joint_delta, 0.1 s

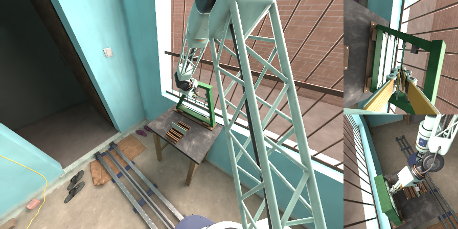R joints -21 41 106 -90 33 41, 944 154 293, 62 -35 -70, 61 -35 71, 4. Torso joints 153. Base. Camera 62 223 848, 73 12 -68, 17 -99 0

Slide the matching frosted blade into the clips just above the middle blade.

R503509492501502498496 B500500500
